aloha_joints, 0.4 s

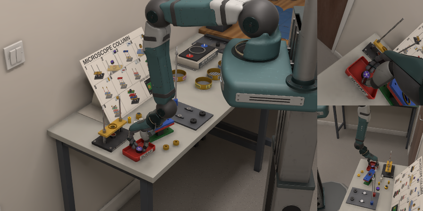R joints 26 93 98 -47 0, 445 -175 28, 0 0 -100, 89 -45 0, 27, tips 15 25 124, 24 67 126, 6 68 125. Torso joints 922. Base. Camera 172 1423 1220, 10 -84 -53, -99 -12 0
[0.462, 1.620, 1.705, -0.829, 0.001, 0.28, 0.015, 0.025, 0.124, 0.024, 0.067, 0.126, 0.006, 0.068, 0.125, 0.922, 0.000, 0.000, 0.000]

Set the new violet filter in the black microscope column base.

[0.491, 1.433, 1.893, -0.830, -0.001, 0.42, 0.015, 0.019, 0.124, 0.024, 0.074, 0.126, 0.006, 0.075, 0.125, 0.922, 0.000, 0.000, 0.000]
